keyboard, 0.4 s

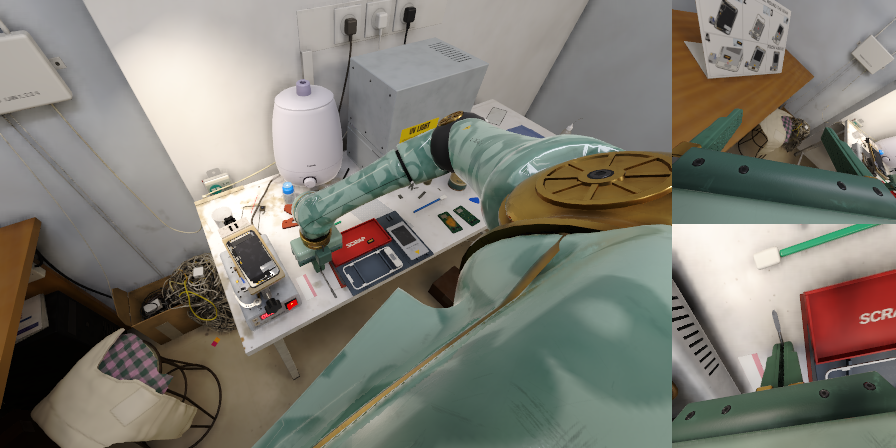R -43 644 378, 1 100 -1, 88 0 47, 3. L -450 409 -277, -62 41 67, 57 -36 74, 110. Base. Head -46 51. Camera 656, 0 78 62, 100 0 0

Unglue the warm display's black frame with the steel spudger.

R> a2 r33 w1 q1 l1 x3
